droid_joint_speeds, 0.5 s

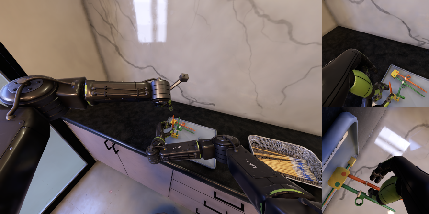R joints 59 15 -98 93 -20 -105 21, 541 -117 100, 49 -86 -15, 87 49 -1, 18, tips 14 30 124, 23 63 125, 7 63 125, -10 41 59, -22 40 54. L joints 105 10 -98 95 60 -74 122, 534 -92 268, 16 -42 -89, -94 -35 0, 13, tips 15 -27 124, 15 -66 125, 6 -44 74, -10 -40 66, -21 -39 60. Torso joints 451. Base. Camera 110 -9 607, 78 -8 -62, -10 -100 0

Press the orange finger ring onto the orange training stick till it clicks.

[-0.03, 0.06, 0.02, 0.42, -0.09, -0.33, -0.16, 0.81, 0.000, 0.000, 0.000, 0.000, 0.000, 0.000, 0.000, 0.000, 0.000, 0.000, -0.001, 0.006, 0.000, -0.001, 0.003, 0.00, 0.00, 0.00, 0.00, 0.00, 0.00, 0.00, 0.87, 0.000, 0.000, 0.000, 0.000, 0.000, 0.000, 0.000, 0.000, 0.000, 0.000, 0.000, 0.000, 0.000, 0.000, 0.000, -0.002, 0.000, 0.000, 0.000]
